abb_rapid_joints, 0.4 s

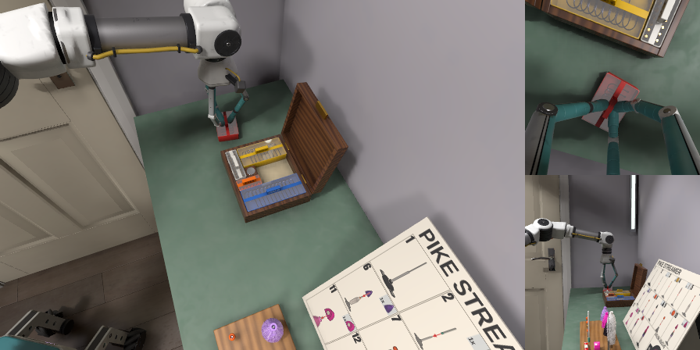R joints 128 3 117 62 55 78 13, 728 -494 36, 0 0 -100, -37 93 0, 3, tips 0 -12 198, 5 4 198, -4 4 198. Torso joints 175. Base. Camera 206 -689 645, 52 9 -85, 19 -98 1
MoveAbsJ [128.1,3.1,117.2,62.3,55.1,78.3,12.7], vmax, fine, tool0;
g_MoveTo 3.0;
Set_thumb [0.0,-12.1,198.3];
Set_index [4.7,3.8,198.2];
Set_middle [-4.1,3.8,198.4];
Set_torso [174.5];
Set_base [0.0,0.0,0.0];

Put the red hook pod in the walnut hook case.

MoveAbsJ [130.4,4.2,113.3,59.6,54.2,83.7,20.1], vmax, fine, tool0;
g_MoveTo 2.5;
Set_thumb [0.0,0.5,193.6];
Set_index [-8.5,-6.2,192.0];
Set_middle [9.7,-7.2,191.4];
Set_base [0.1,0.0,0.0];
